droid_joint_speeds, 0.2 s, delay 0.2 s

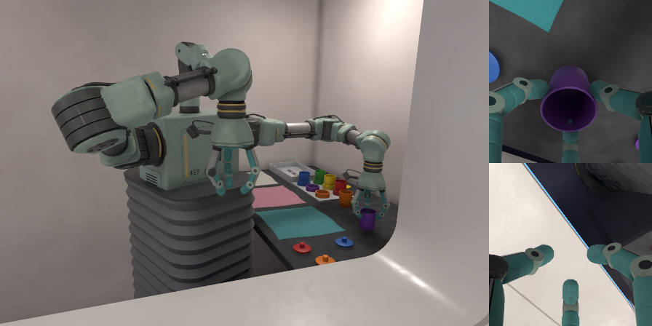R joints 110 34 -77 116 -111 130 130, 382 -131 1170, 0 0 -100, 0 100 0, 39, tips 0 -28 146, 24 14 146, -24 14 146. L joints 84 78 -87 108 -126 106 122, 405 457 956, 0 0 -100, -58 81 0, 48, tips 0 30 146, 29 -17 146, -28 -16 146. Torso joints 390. Base. Camera 919 -583 1396, -72 65 -24, 67 74 1

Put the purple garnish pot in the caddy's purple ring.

[0.00, 0.00, 0.00, 0.00, 0.00, 0.00, 0.01, 0.72, 0.000, 0.000, 0.000, 0.000, 0.000, 0.000, 0.000, 0.000, 0.000, 0.16, 0.45, 0.09, 0.25, -0.05, 0.32, -0.36, 0.77, 0.000, 0.000, 0.000, 0.000, 0.000, 0.000, 0.000, 0.000, 0.000, 0.000, 0.000, 0.000, 0.00]
